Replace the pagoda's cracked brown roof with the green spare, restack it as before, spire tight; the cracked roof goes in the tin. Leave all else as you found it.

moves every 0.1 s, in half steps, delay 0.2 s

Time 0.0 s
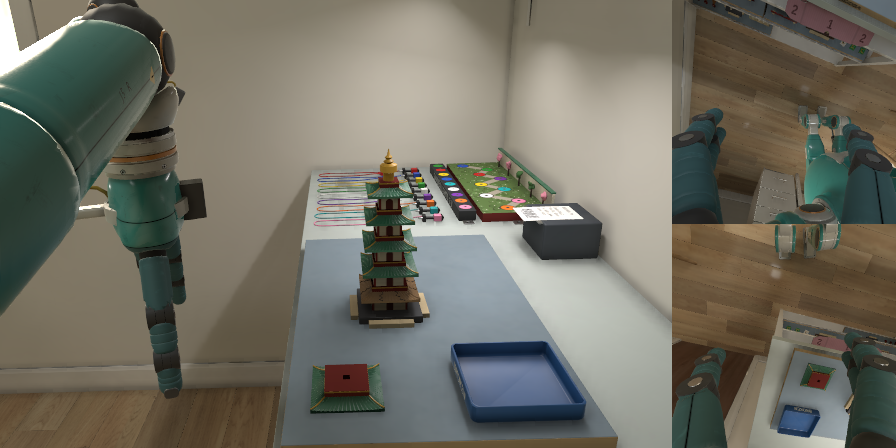C521 R461564358500600499470501596126t500425646i512574647m488574647e457524285 L421558462499600500529500404126t500575645i512426647m488426647e364534494

hold
R500496500 L500496500
R500486500e514510505 L500486500e500488500
R497472500e521508509 L497472500e497474500
R499462498e517496510 L499462498e496462498
R500454500e513486511 L499454498e498456497
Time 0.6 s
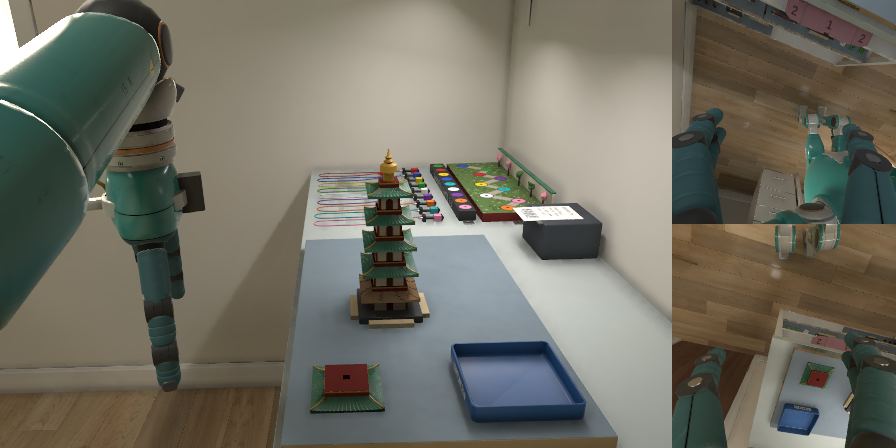C521 R460560358500600500470500595126t500425646i512574647m488574647e460525286 L421555462499600500529500404126t500575645i512426647m488426647e364532493

R500444500500500497500e511480515 L500444500502500499500e501454494
R500446500e505474511 L500446500e499452496
R498450501e503470510 L500452500e496454495
R500458500e500470507 L500458500e496458498
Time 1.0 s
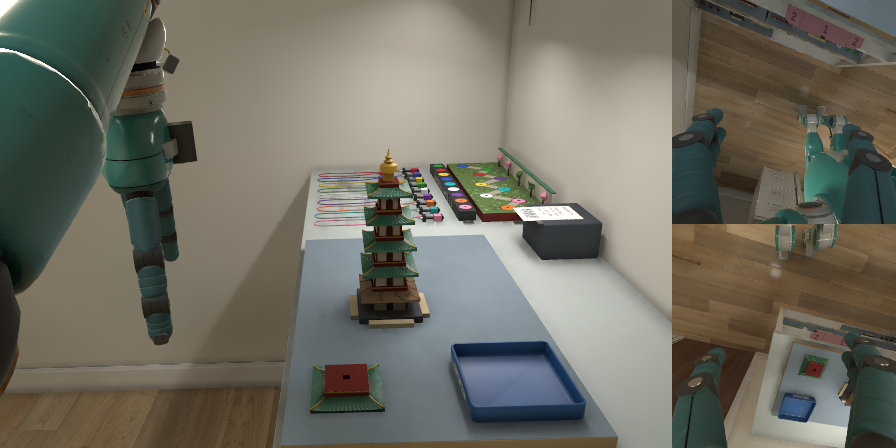C521 R460550358501600500470500595126t500425646i512574647m488574647e461522288 L421545462500600500529500404126t500575645i512426647m488426647e364524493

R499456498e499470506 L499454498499500498500e496456498
R500454500e499466506 L499454498e495456496
R498456501e496466505 L500456500e498456497
R498458501e496466505 L498460501e498458497
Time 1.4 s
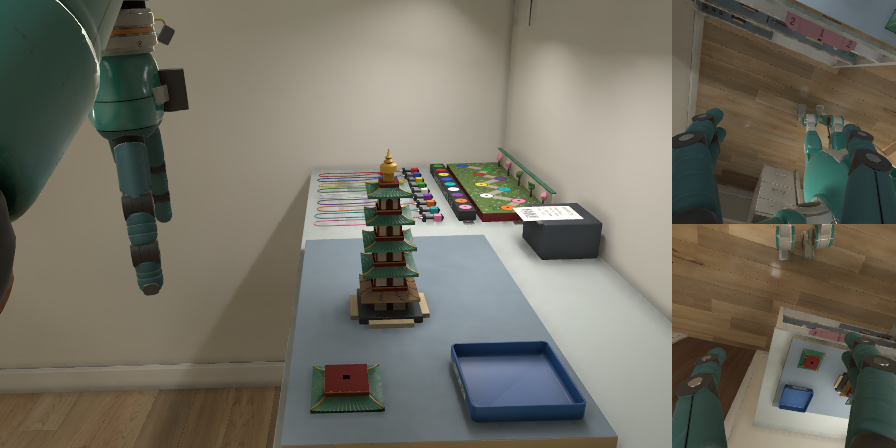C521 R460540358501600500470500595126t500425646i512574647m488574647e462516290 L421534461501600500529500404126t500575645i512426647m488426647e364514492

R500460500e495466504 L498460501e496460498
R499460498e494466502 L500460500e498458497
R499460498e492466503 L500458500e498458497
R500458500e491466504 L500458500e498456497
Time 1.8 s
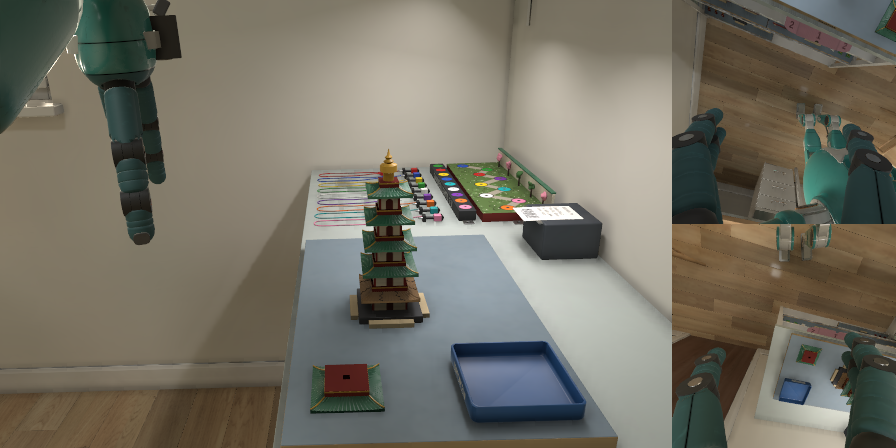C521 R460530357501600500470500595126t500425646i512574647m488574647e461506291 L421524462501600500529500404126t500575645i512426647m488426647e363502491

R503466500e488466501 L502466499e498462497
R504478502e486468498 L503480500500500503500e498466497
R504496502500500503500e492484499 L506494501e499480498
R504502502 L506502501
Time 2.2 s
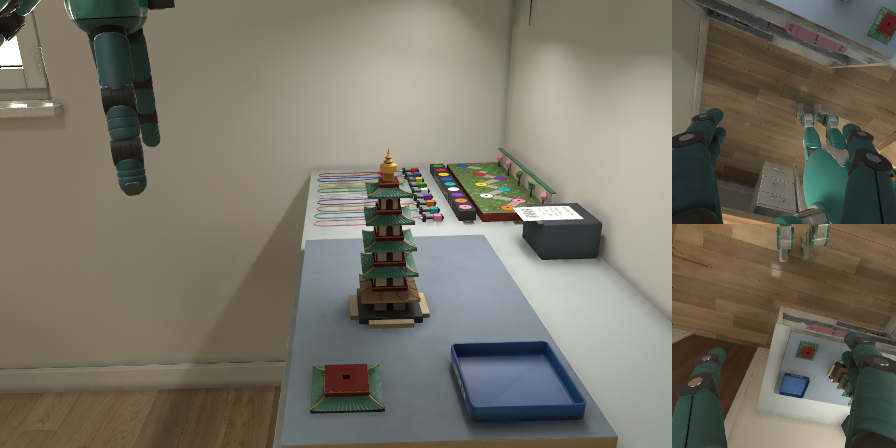C521 R460522358501600500470501595126t500425646i512574647m488574647e458499291 L421517462500600500529500404126t500575645i512426647m488426647e362494490

R503508500
L498496501500500500500
L497494500
hold
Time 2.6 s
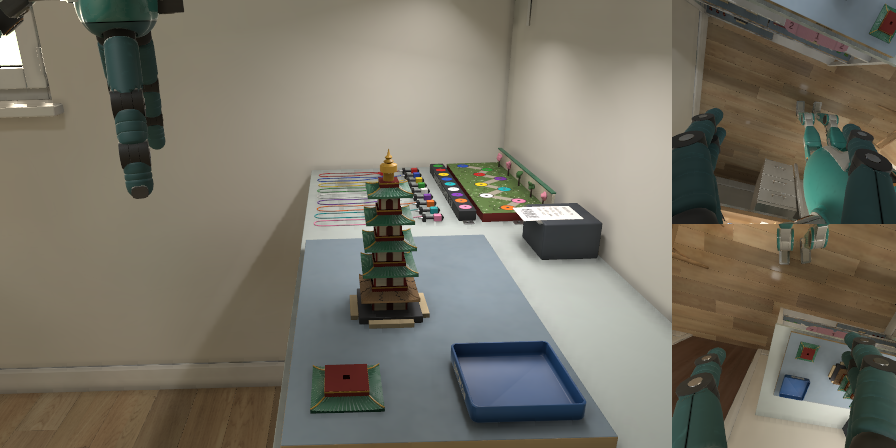C521 R461523358500600500470500596126t500425646i512574647m488574647e458499291 L422518462499600500529500404126t500575645i512426647m488426647e362493490

L500498500
hold
hold
hold
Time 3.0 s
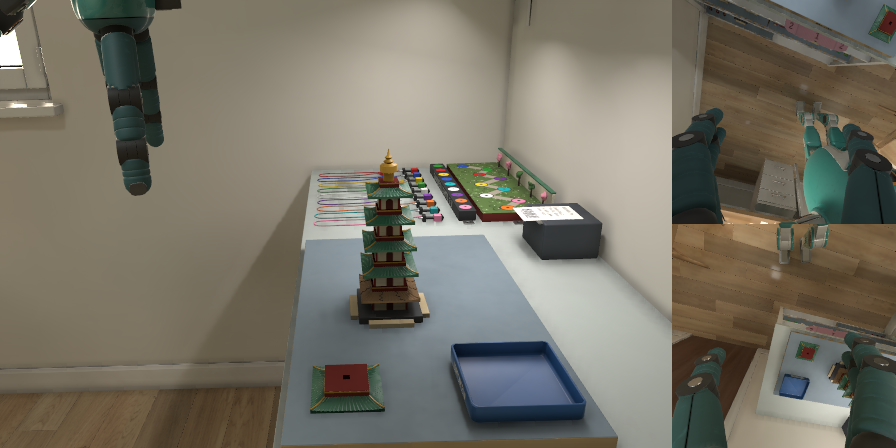C521 R461523358500600500470500595126t500425646i512574647m488574647e458499291 L422517462499600500529500404126t500575645i512426647m488426647e363493490

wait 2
B500501500
B502503499
B504507497
B506511494
B508515493
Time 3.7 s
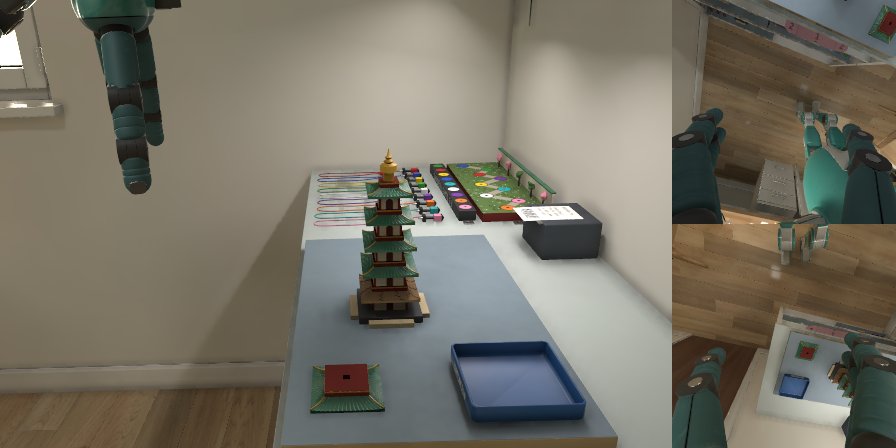C521 R461523359500600500471500596126t500425646i512574647m488574647e458499292 L422517463499600500529500404126t500575645i512426647m488426647e363493491

B510518491
B511521490
B513524488
B515527487
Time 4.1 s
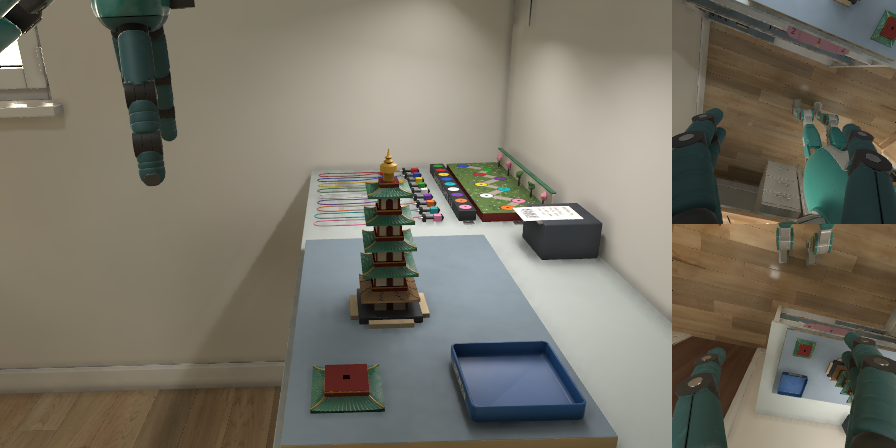C521 R463523364500600500473500596126t500425646i512574647m488574647e458499298 L427517469499600500527500404126t500575645i512426647m488426647e369493499

B517530486
R501500502 B518533485
B519534484
B519535483
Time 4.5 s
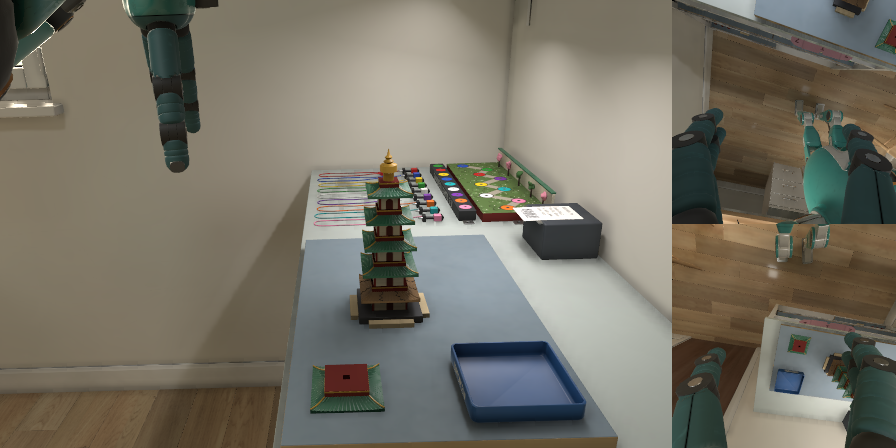C521 R466523374500600500477500597126t500425646i512574647m488574647e458499307 L434517480499600500522500403126t500575645i512426647m488426647e378493513

B520537482
B521538482
B521538482
B521538482
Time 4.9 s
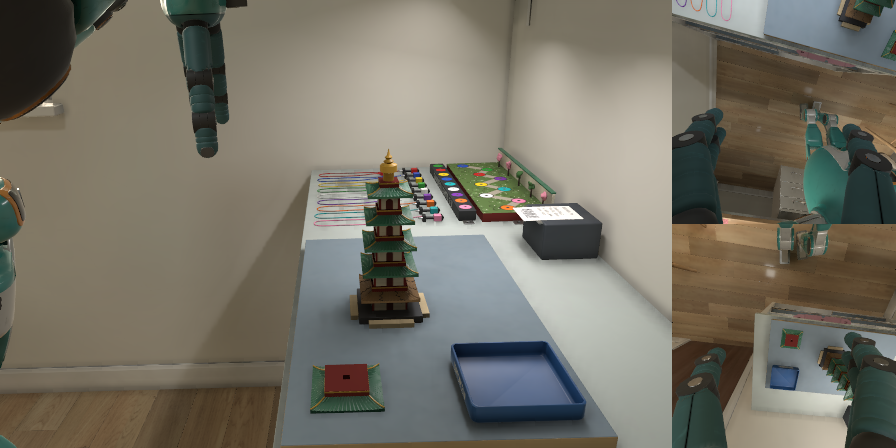C521 R470523384500600500482500598126t500425646i512574647m488574647e459499316 L443517492499600500518500402126t500575645i512426647m488426647e387493525

B521538481
B521537482
B520536483
B519535484
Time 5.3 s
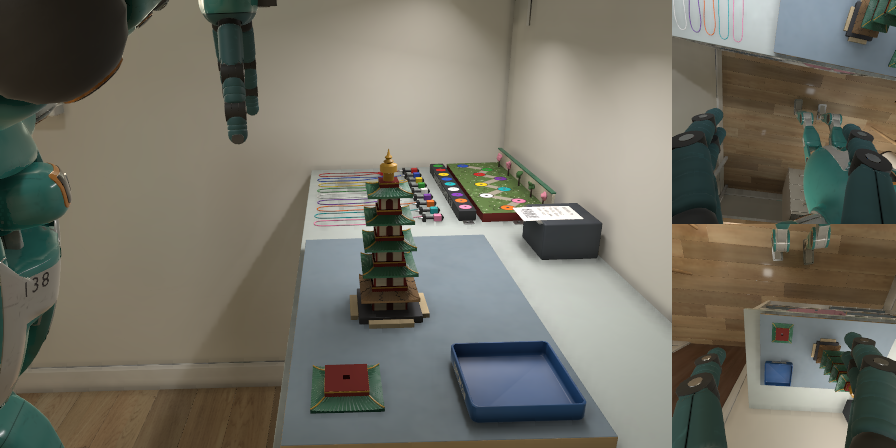C521 R476523397500600500488500599126t500425646i512574647m488574647e461499332 L456517507499600500512500401126t500575645i512426647m488426647e403493545

B518533484
B517531485
B515528486
B514525488
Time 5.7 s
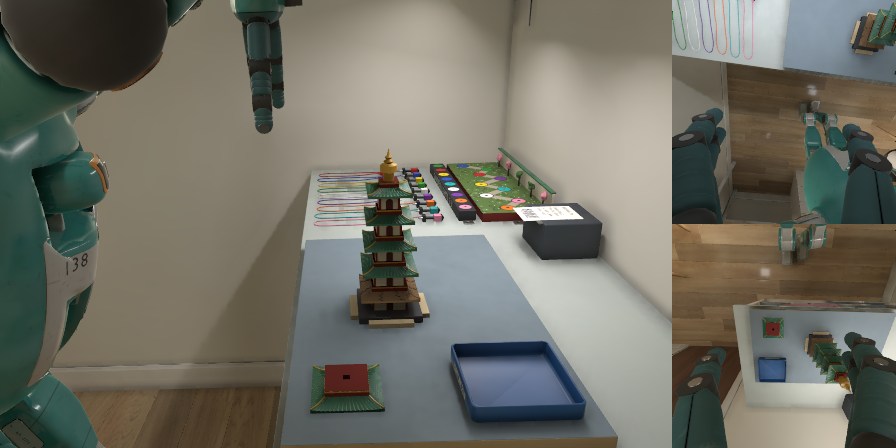C521 R481523407500600500492500600126t500425646i512574647m488574647e463499341 L466517517499600500507500400126t500575645i512426647m488426647e413493556

B512522489
B510520491
B508516493
B507512494
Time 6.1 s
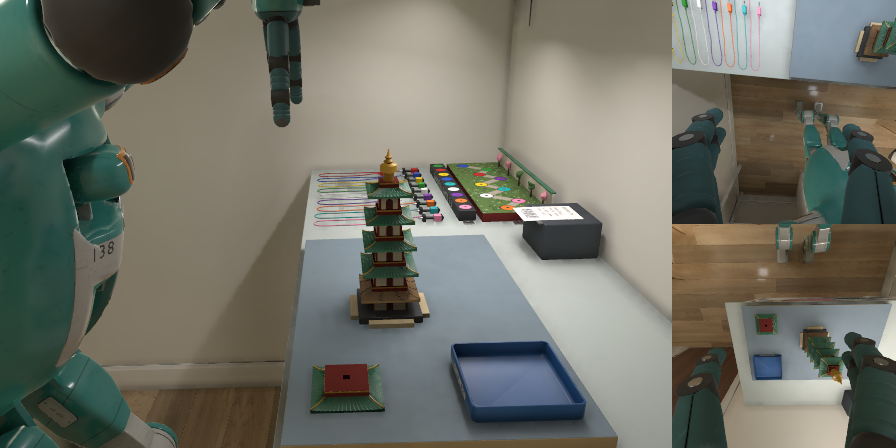C521 R485523414500600500496500600126t500425646i512574647m488574647e465499349 L474517524499600500504500400126t500575645i512426647m488426647e423493566

B505508496
B503505498
hold
hold
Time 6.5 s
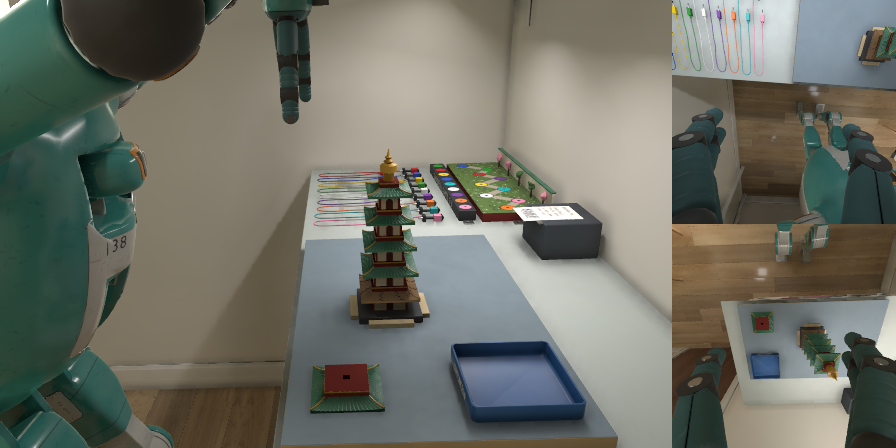C521 R487523417500600500497500600126t500425646i512574647m488574647e466499353 L478517528499600500502500400126t500575645i512426647m488426647e428493571

hold
hold
hold
hold
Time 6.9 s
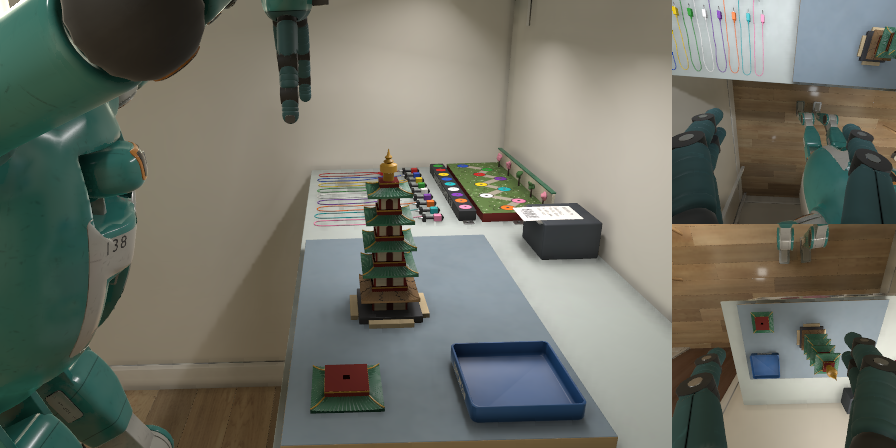C521 R487523417500600500497500600126t500425646i512574647m488574647e466499353 L478517528499600500502500400126t500575645i512426647m488426647e429493571

hold
hold
R509504509500510500500t500507500i500493500m500493500e498490504 L504506492497492502500t500492500i500508500m500508500
R517506517500520500500t500512500i500488500m500488500e495476511 L509512486492482506500t500488500i500512500m500512500
R524508527500528500500i500489500m500489500e496470518 L513518481488474511500t500488500i500512500m500512500
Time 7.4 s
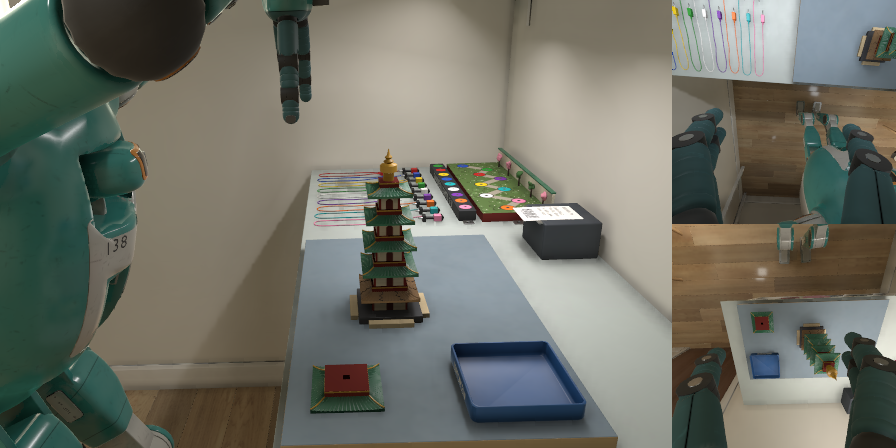C521 R487523417500600500497500600126t500425646i512574647m488574647e466499353 L478517528499600500502500400126t500575645i512426647m488426647e429493571

R528510532500534500500t500509499i500490499m500490499e495464524 L515522477487470512500t500491500i500509500m500509500
R532512534500538500500t500507500i500489500m500489500e498470528 L515522477488468514500t500495502i500505501m500505501
R534510532502538499500t500506500i500489500m500489500e505484531 L514522475488466514500t500503500i500502500m500502500
R532510534502538499500t500506500i500488500m500488500e508492531 L514520475489466515500t500501499i500501499m500501499
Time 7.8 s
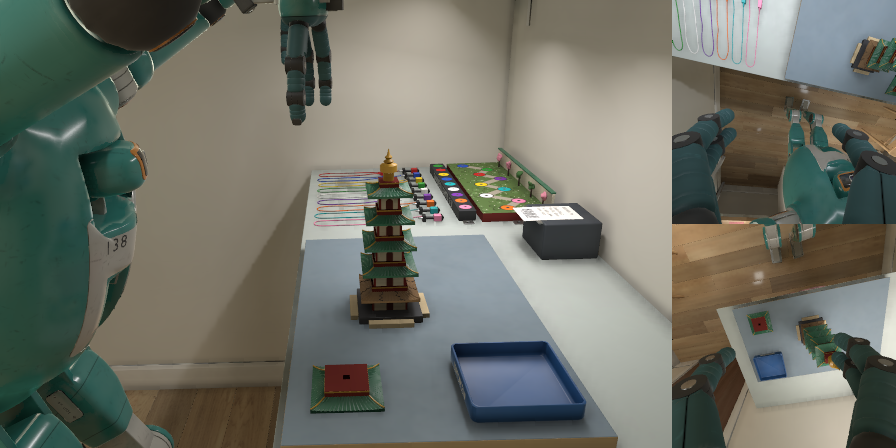C521 R493525423500600499521501598104t500438646i512559647m488559647e465491359 L480521523492599490523492403104t500561646i512440647m488440647e432494570

R531512532500538500500t500506500i500489500m500489500 L514522475489468515500t500499498i500501499m500501499
R531512532500538500500t500507500i500489500m500489500 L512520476489468515500t500496500i500501500m500501500
R532510534502536499500t500508500i500488500m500488500 L511518477490468517500t500483501i500513501m500513501
R532510534502536499500t500509500i500488500m500488500 L511520477491470519500t500499500i500499500m500499500
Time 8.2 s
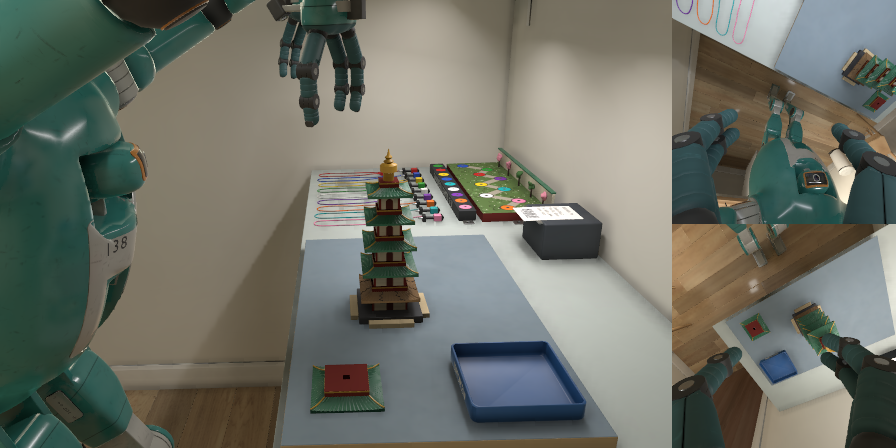C521 R500527430499600500548501588084t500446646i512546647m488546647e468490367 L483526517484597479548489413102t500561645i512442647m488442647e436496568

R531512532500538500500t500509500i500488500m500488500 L512520476491470519500i500498500m500498500
R531512532499538498500t500509500i500488500m500488500 L512520476491468519500t500507499
R532510534500536497500t500509500i500495500m500495500 L511518477493468520500
R532510534502536499500t500511500i500495500m500495500 L511518477494470522500
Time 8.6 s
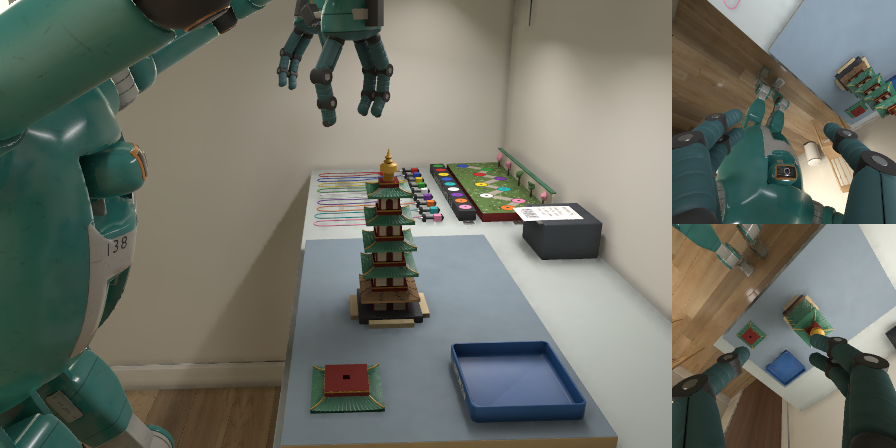C521 R506530437499600500571501571061t500455646i512533647m488533647e470491376 L485530512477592469568492427097t500557646i512444647m488444647e439498567

R531512532500538500500t500512500 L512518479495470521500
R531512532500538500500t500501500e503502548 L512518479495470521500e509502496
R531512532500536500500t500508498i500491498m500491498e499498550 L511518477494470522500
R526510528502530499500t500504500i500499500m500499500e499502540 L511518477495470524500
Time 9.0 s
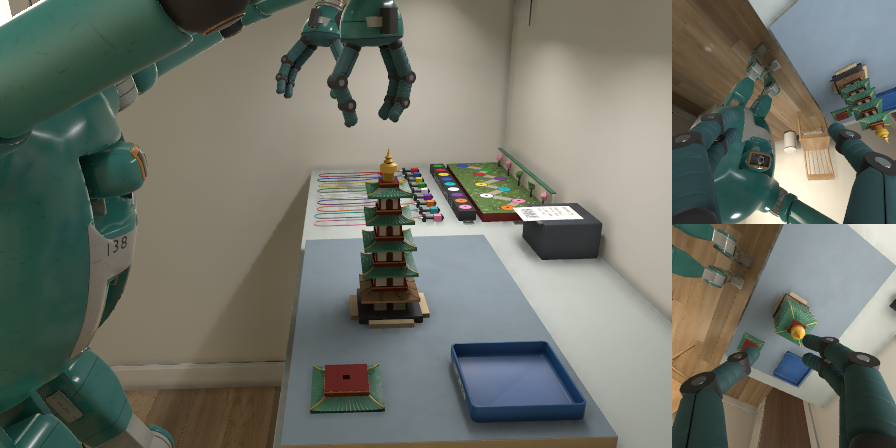C521 R513532445499600500588501548042t500468646i512527647m488527647e472492387 L488534507471587459584502445099t500559646i512442647m488442647e442500566

R518508521500524500500t500510498i500495499m500495499 L509520481497474522500
R511502512499514498500t500516495i500491497m500491497 L506508488497484512500
Rt500501500i500503500m500503500
R500500500i500505501m500505501
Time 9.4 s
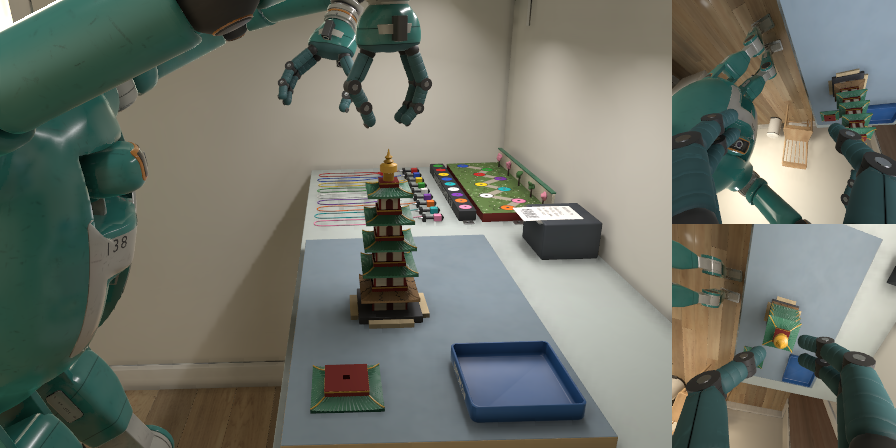C521 R518534450499600500596501529032t500474645i512523646m488523646e472492394 L490537502467580450592515463100t500559646i512442647m488442647e444502565

Rt500492503 L500500500502500499500
hold
hold
R498508494500508500500 L504506492498488511500
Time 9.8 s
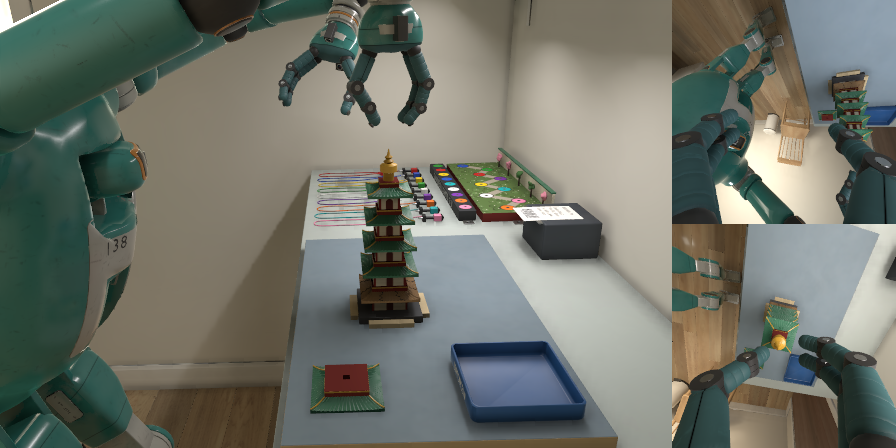C521 R518534450500600500596500528034t500474645i512525646m488525646e472492394 L490537502467580449592515464100t500559646i512442647m488442647e444502565

R495518486500518500500 L509514481497476522500
R493528480501528502500 L512518479496472525500
R492532479503534500500 L512518479498474524500
R493532483502534499500 L510518480499474526500
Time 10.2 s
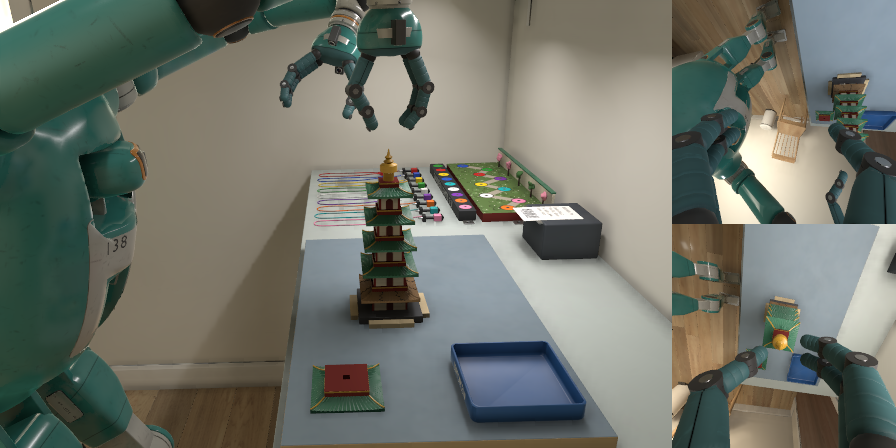C521 R518537449500600499598500520036t500473645i512526647m488526647e472493390 L491539499465576445594524474100t500559646i512442647m488442647e445503564

R496530491500534500500 L510518480498474528500
R499528496500536500500 L511518482498474528500
R500526500500536500500 L514518482497474527500
R500524500500534500500 L513518481497474527500
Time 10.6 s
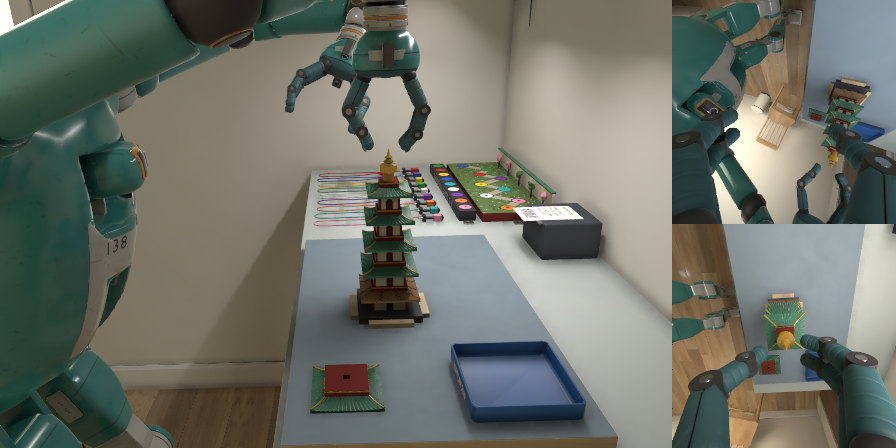C521 R516544446500600500600500493036t500473645i512526647m488526647e473496385 L493543495462568437590543492100t500559646i512442647m488442647e448506563

R500524500501530502500e500502497 L511518482498474528500
R500522500501520502500 L511518482501476529500
R500516500 L511518485500478527500
R500510500 L507512490499486516500
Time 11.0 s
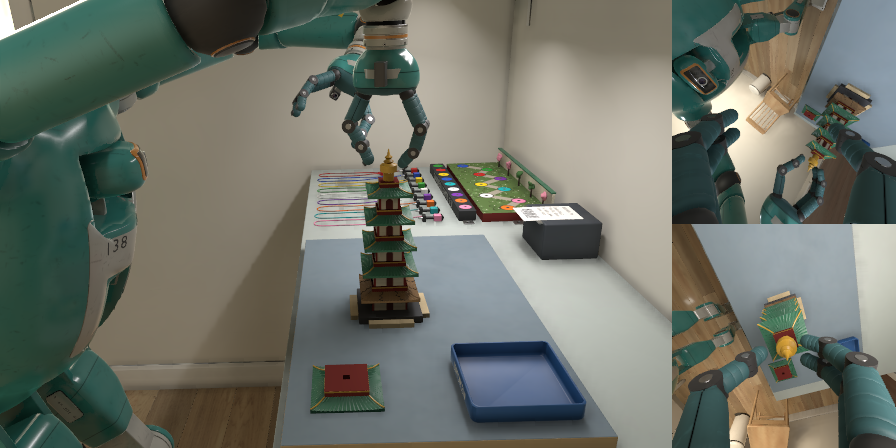C521 R517548446500600500596500472036t500473645i512526647m488526647e474497384 L496546491462560429581559506100t500559646i512442647m488442647e450509562

hold
L500500500500500500500
hold
Rt500504500i500496500m500496500 L502502499500498503500
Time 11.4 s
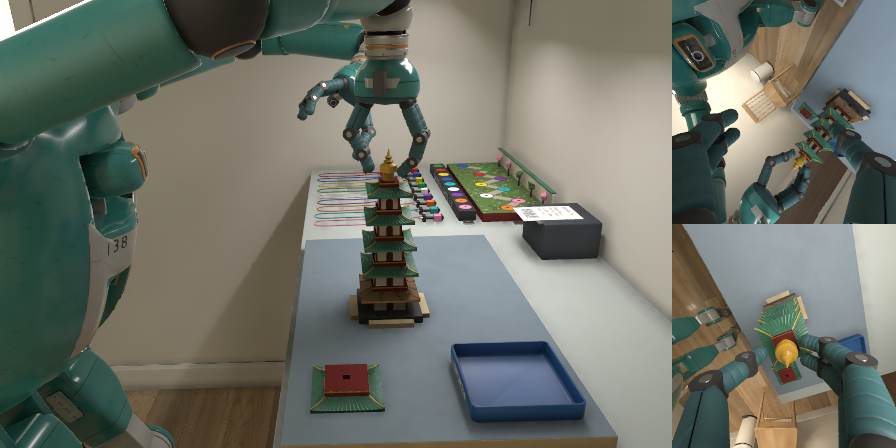C521 R517551446500600500595500468036t500473645i512526647m488526647e474497384 L497548489462555425571568514100t500559646i512442647m488442647e451511561

Rt500505500i500495500m500495500 L504508492499490513500
Ri500495500m500495500 L509514486500482524500e505502494
Rt500505500i500495500m500495500 L513518483500480530500
Rt500505500i500495500m500495500 L513520483500478530500
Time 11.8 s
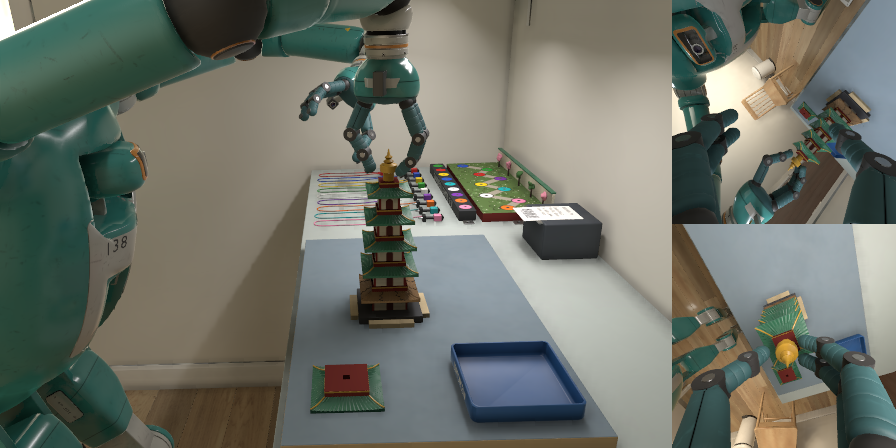C521 R517551446500600500595500468029t500477645i512523647m488523647e474497384 L498549488463552424566573518100t500559646i512442647m488442647e452511561

R500502500t500505500i500495500m500495500 L514522485500478530500
Rt500505500i500495500m500495500 L512520486500478530500
Rt500505500i500501500m500499500 L514520485501480532500
Rt500511496i500490497m500491497 L514522485499480533500
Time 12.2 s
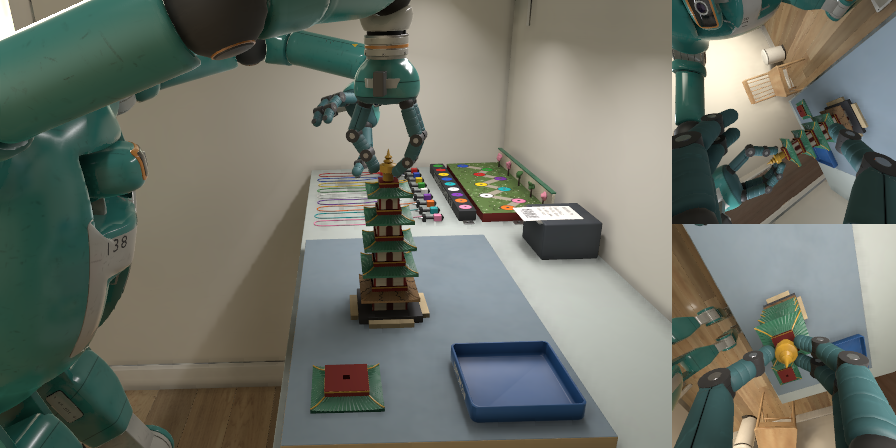C521 R517551446500600500595500468019t500482646i512518647m488518647e474497384 L501554484465543417541587528100t500559646i512442647m488442647e454515559

Rt500523488i500480492m500481492 L514522485499480533500
R500500500500492500500t500531481i500472487m500473487 L512522486501480532500
R499500498499458498500i500473487 L512522486501482532500
R499498498499420498500t500531482i500472487m500474488 L513522488499482533500
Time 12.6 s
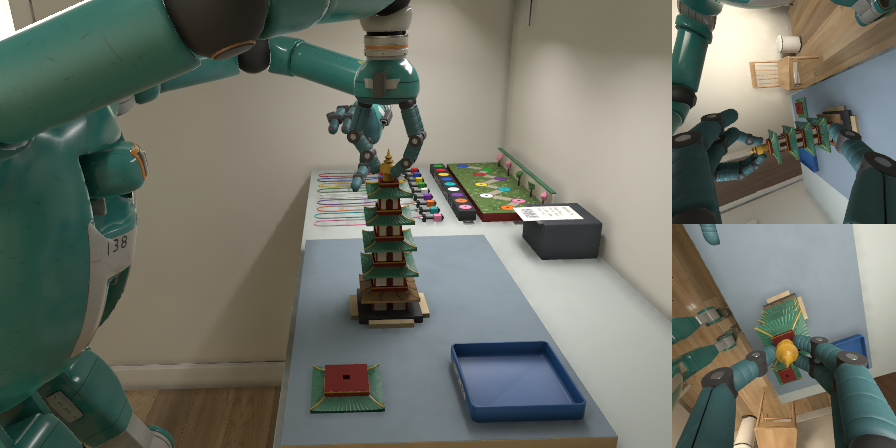C521 R517551446500600500595500469015t500485645i512517647m488516646e474497384 L504558481467536412517593531100t500559646i512442647m488442647e456518558

R500498497500400500500t500530482 L513522488499482533500
R502498499500396500500e504506502 L513524488499482533500
R502498499500396500500 L513524488499482533500
R500498500498396501500 L513526491499482533500
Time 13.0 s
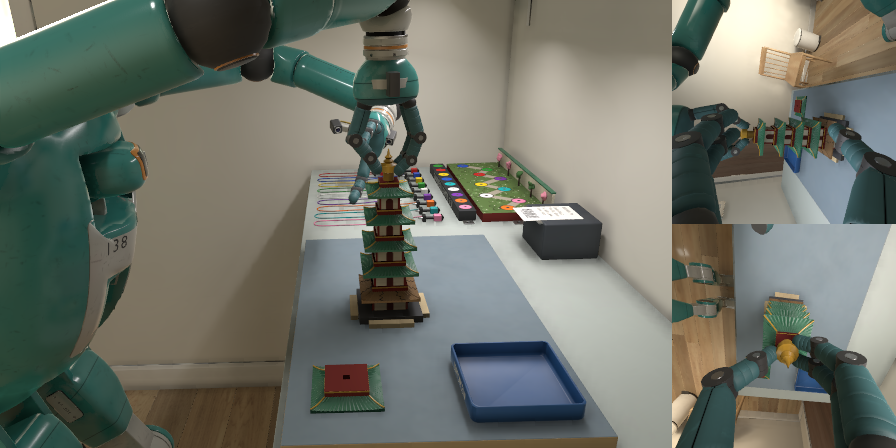C521 R517551445500600500593500536014t500485644i512517646m488515646e475500383 L508563477472527408486594532100t500559646i512442647m488442647e458523556

R502498499498396501500 L512526489499484533500
R502498499500396500500e503508500 L512526489498484534500
R500500500500396500500 L513526491498484534500
R500498500499396498500 L513528491499484533500
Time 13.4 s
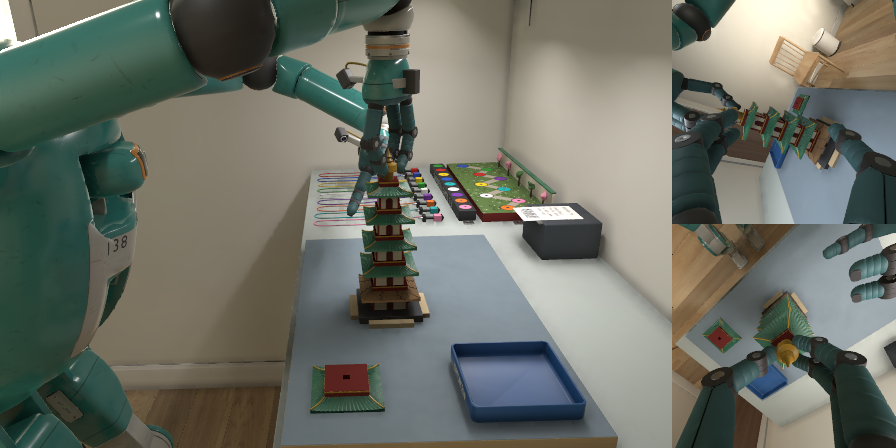C521 R517551445499600500550500587014t500485644i512517646m488515646e475502383 L510568475477521405462588528100t500559646i512442647m488442647e459526555

R500498500499394498500e502506503 L513528491498484534500
R501500502497394500500 L511528492498484534500
R503500500497396500500 L511528492498486534500
R501500502498396501500e501504504 L511532492499486536500
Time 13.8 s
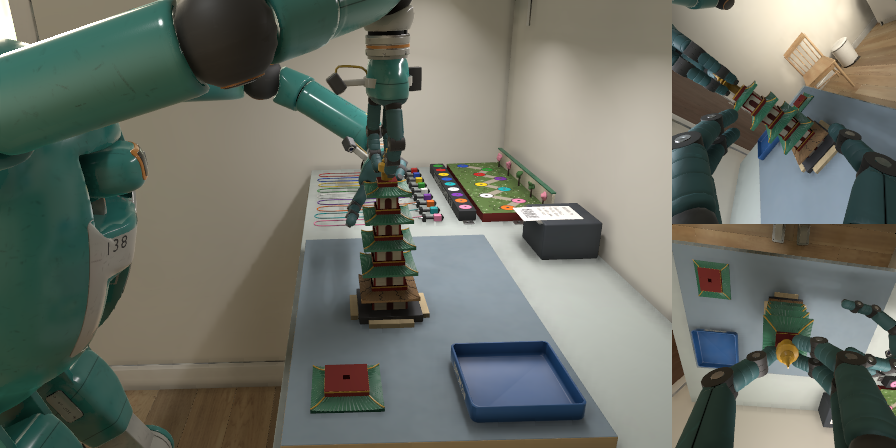C521 R517551445500600500465500594014t500485644i512517646m488515646e476504383 L514574473485513402435574520100t500559646i512442647m488442647e460532553

R501500502500396500500 L512530493499486536500
R501498502500396500500 L512530493498486534500e506516491
R500498500499396498500 L511532495496486535500e506518491
R501498502499396498500 L511532495496486535500
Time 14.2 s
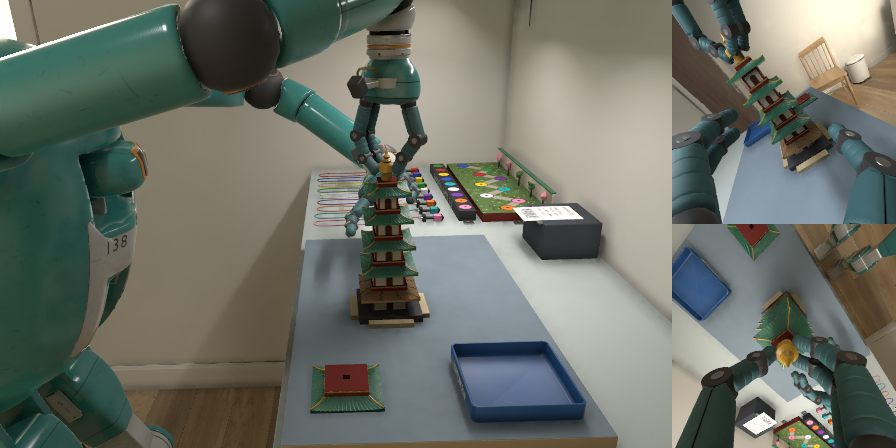C521 R518551445500600500414500551014t500485644i512517646m488515646e476505384 L516580472491509401418556512100t500559646i512442647m488442647e461536551

R501498502499396498500 L511532495495486534500
R500500503500396500500e500500503 L509532496496488532500
R498500501500396500500 L508528497497490530500
R498498501499404498500 L505522496498492524500
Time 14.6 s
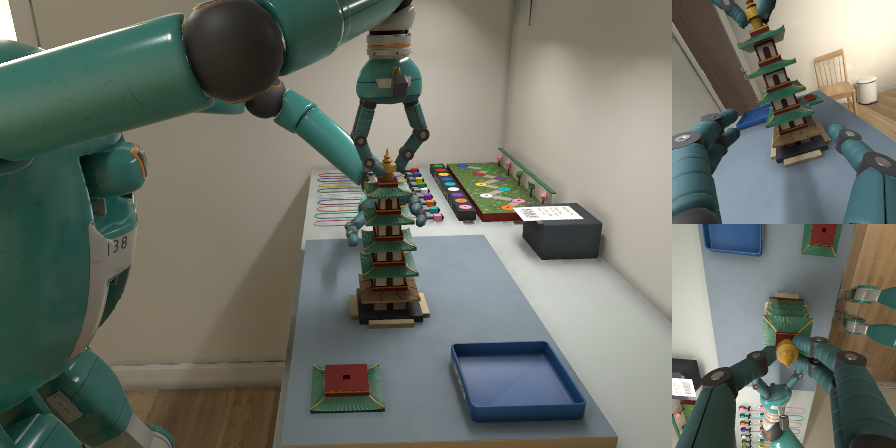C521 R518551446500600500406500467014t500485644i512517646m488515646e477507384 L519588470501505400405531501100t500559646i512442647m488442647e462542549

R498500501499440498500 L503514498498494514500
R498500501500476500500
L500500500
hold
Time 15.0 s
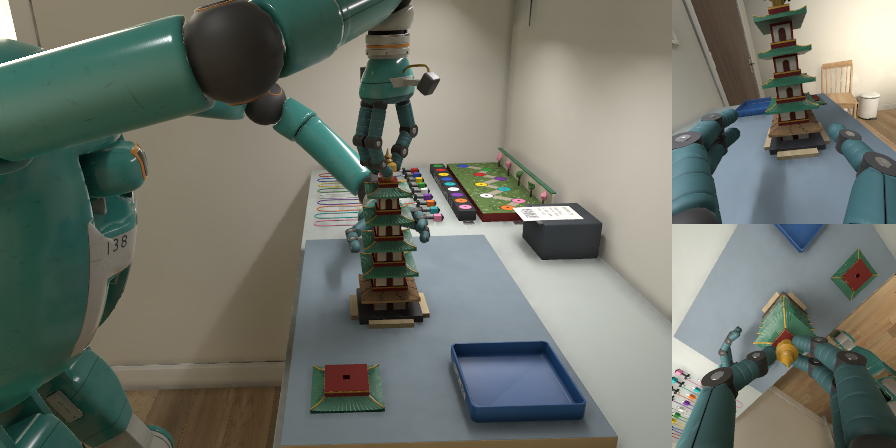C521 R517551446500600499430500428014t500485644i512517646m488515646e477508385 L520591470504503400402519496100t500559646i512442647m488442647e462544548

Rt500523488i500478491m500480492
Rt500508497i500492498m500493498
R500498500t500499500i500501500m500501500
Rt500498500i500502500m500502500
Rt500498500i500503500m500504500
Rt500497500i500504500m500504500
Rt500495500i500504500m500505500
Rt500495500
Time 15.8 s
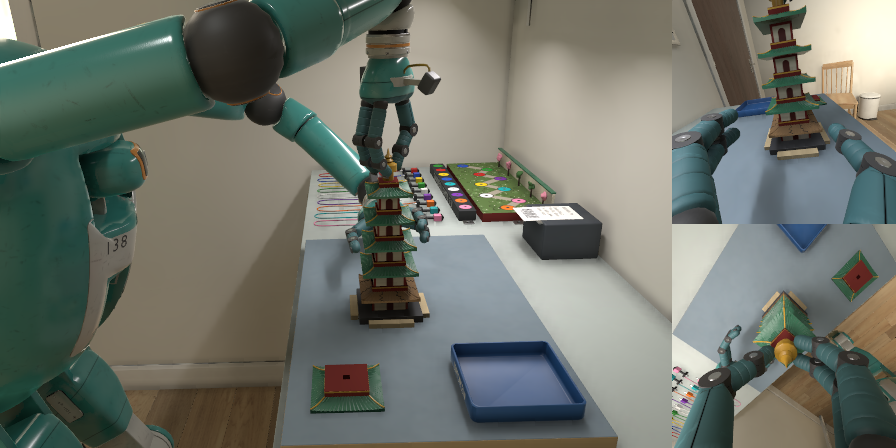C521 R517551446500600500431500428021t500481645i512520647m488518646e477508385 L520591470504503400402520496100t500559646i512442647m488442647e462544548

Ri500501500
Rt500499500
hold
hold
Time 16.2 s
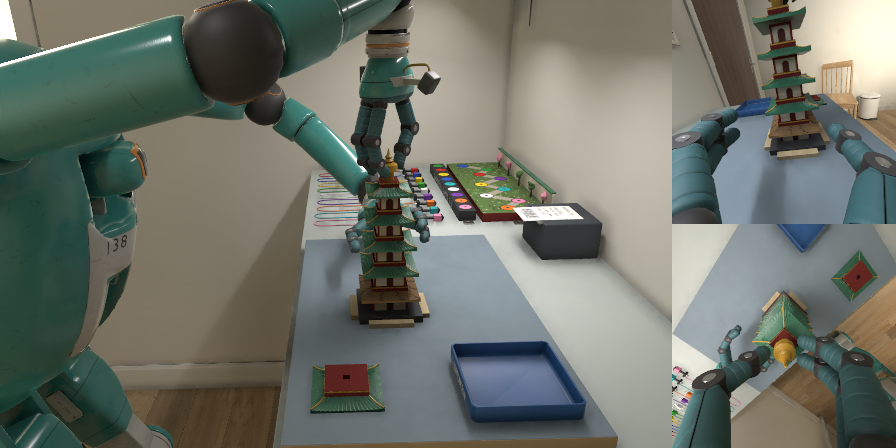C521 R517550446500600500431500428029t500476645i512523647m488522647e477508384 L520591470504503400402520496100t500559646i512442647m488442647e462544548

R502500499500508500500
R502500499500546500500
R502502499500586500500e498494497
R500502500500606500500
R499498498500610500500
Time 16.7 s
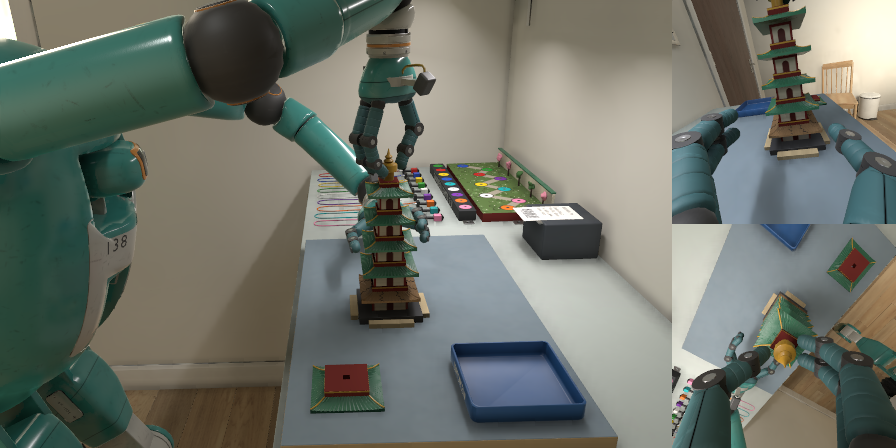C521 R518551446500600500411500454029t500476645i512523647m488523647e477507384 L520591470504503400402520496100t500559646i512442647m488442647e462544548

R499498498500610500500e496490498 L500498500
R500500497502610499500
R500500497502610499500
R499502498501610502500e499492498
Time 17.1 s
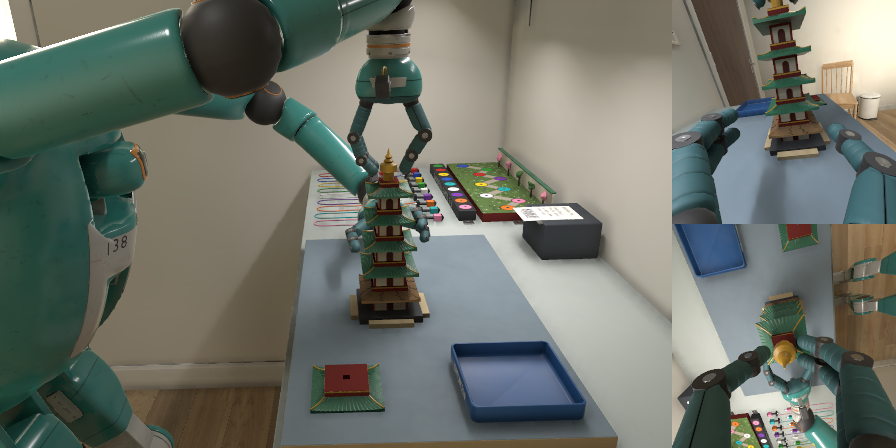C521 R518550445500600499403500524029t500476645i512523647m488523647e476506384 L520591470504503400402520496100t500559646i512442647m488442647e462544548

R499500498501608502500
R499498498500610500500
R497498500500610500500e496490498
R497500500500610500500
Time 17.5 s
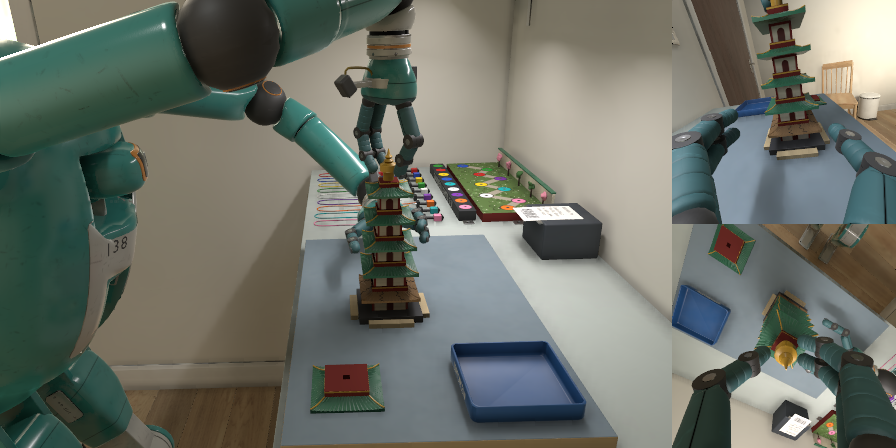C521 R517551445500600499460500592029t500476645i512523647m488523647e476504384 L520591470504503400402520496100t500559646i512442647m488442647e462544549

R498500501502610499500
R498502501503610500500e497486500
R498500501501610502500
R498498501500610500500
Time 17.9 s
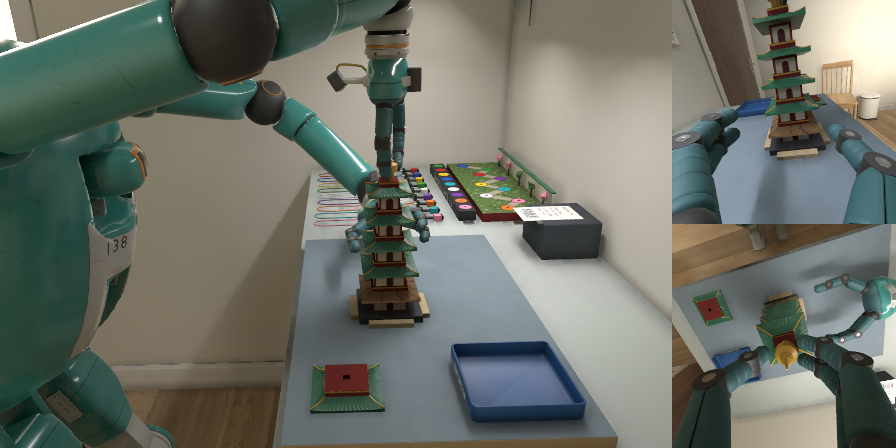C521 R517551445500600500530500595029t500476645i512523647m488523647e476503383 L520591470504503400402520496100t500559646i512442647m488442647e462544548

R498502501500610500500
R500500500502610499500e496486498
R500500500502610499500
R498498501500610500500
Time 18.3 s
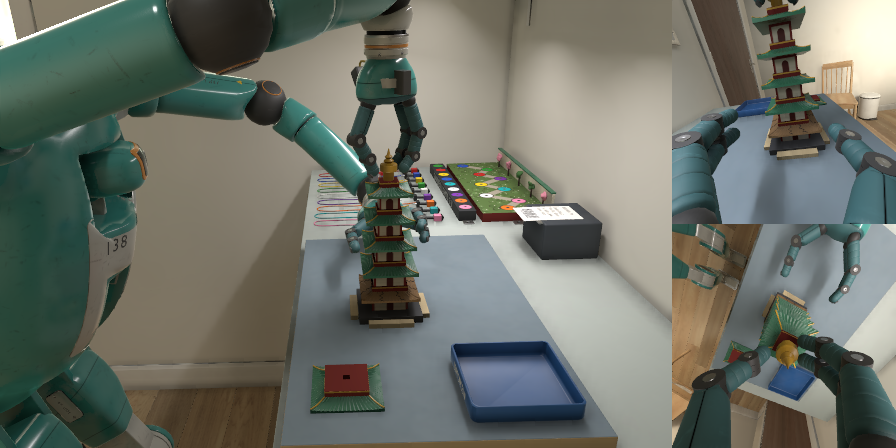C521 R517551445500600500594500533029t500476645i512523647m488523647e475500383 L520591470504503400402519496100t500559646i512442647m488442647e462544548

R500500503501610502500e496488505
R502500503501608502500
R501500502500610500500
R500500500500610500500e495486504
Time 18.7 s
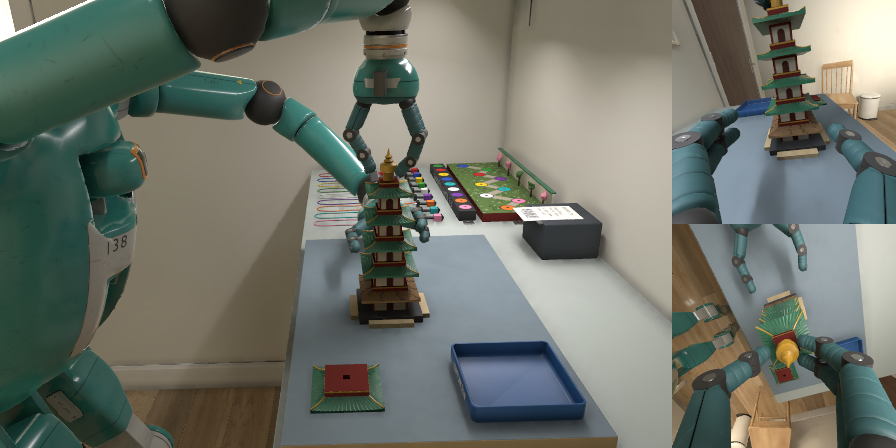C521 R517551446500600500593500463029t500476645i512523647m488523647e474498384 L520591470504503400402520496100t500559646i512442647m488442647e462544548

R501500502502610499500
R501498502502602499500e494482505
R500500500500564500500
R500500500500524500500
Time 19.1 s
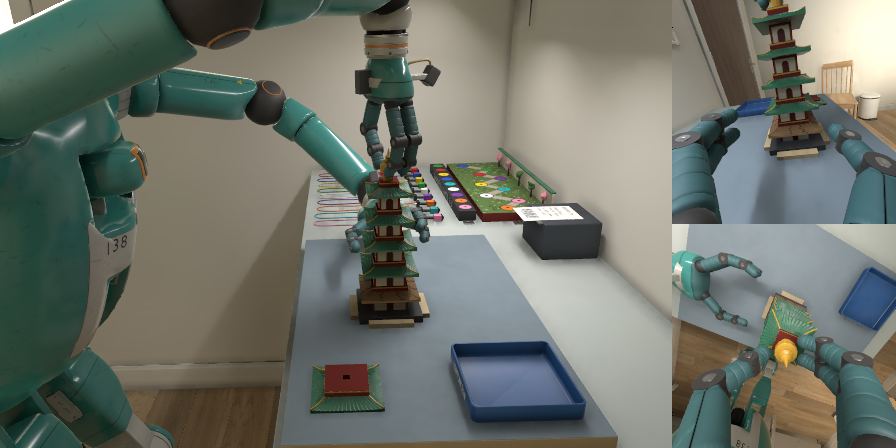C521 R517551446500600500529500404029t500476645i512523647m488523647e473494385 L520591470504503400402520496100t500559646i512442647m488442647e462544548

hold
hold
Rt500504500i500495500m500496500
Rt500505500i500494500m500495500
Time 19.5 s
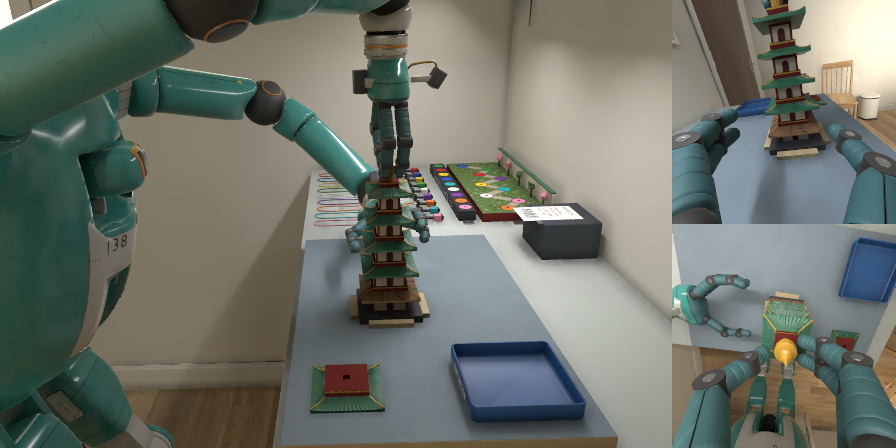C521 R517551446500600500519500402029t500476645i512523647m488523647e472494385 L520591470504503400402519496100t500559646i512442647m488442647e462544548

hold
Rt500505500i500494500m500495500
Rt500505500i500499499m500495500
Rt500499500m500495500
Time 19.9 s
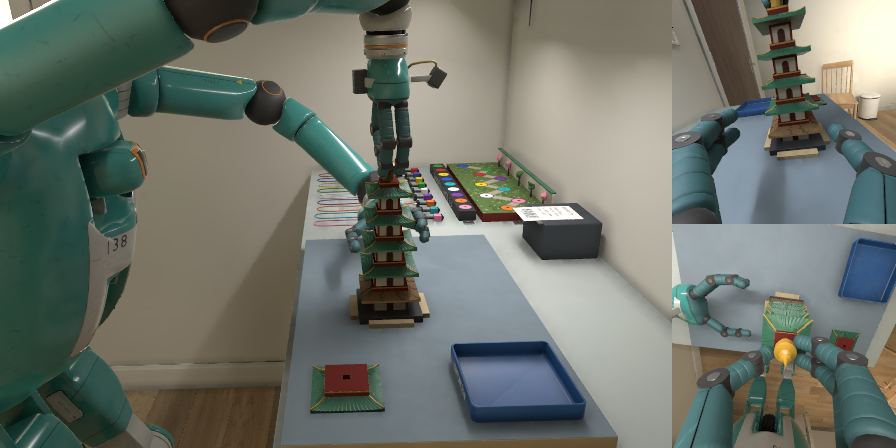C521 R517551446500600500519500402020t500481645i512518647m488518647e472493385 L520591470504503400402520496100t500559646i512442647m488442647e462544548

Rt500499500i500500499m500495500
Rt500513495i500488496m500492497
Rt500524489i500480493m500485493
Rt500526487i500479492m500484492
R500498500500492500500t500524488
